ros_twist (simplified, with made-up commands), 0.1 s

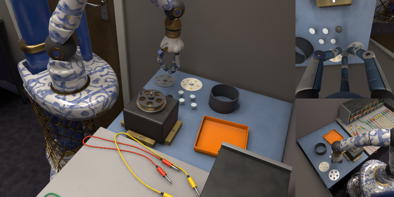R 285 350 895, 0 -1 -100, -97 23 0, 18, tips 0 -17 146, 15 9 147, -15 9 147. Base. Camera 921 -311 1516, -58 49 -65, 65 76 -1

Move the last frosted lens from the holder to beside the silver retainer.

twist: {linear: {x: -0.007, y: 0.012, z: -0.228}, angular: {x: -0.01, y: -0.02, z: 0.04}}
gripper: {position: 0.003}
thumb: {thumb_x: 0.000, thumb_y: 0.000, thumb_z: 0.000}
index: {index_x: 0.000, index_y: 0.000, index_z: 0.000}
middle: {middle_x: 0.000, middle_y: 0.000, middle_z: 0.000}
cmd_vel: {linear: {x: 0.000, y: 0.000}, angular: {z: 0.00}}
